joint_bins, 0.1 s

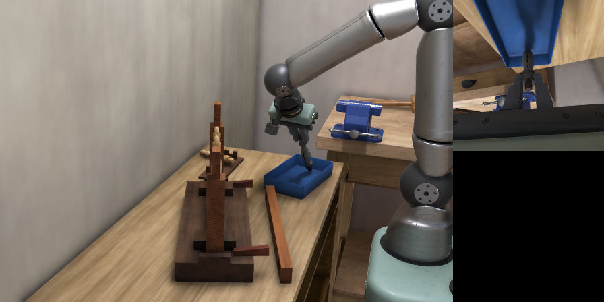R joints 2 -1 2 126 -39 71 -58, 354 -137 129, -15 -60 -79, 97 -25 0, 16. Torso joints 247. Base. Camera 134 1178 568, 29 -89 -34, -95 -31 2

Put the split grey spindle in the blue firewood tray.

127 132 129 130 128 126 133 29 128 128 128 128
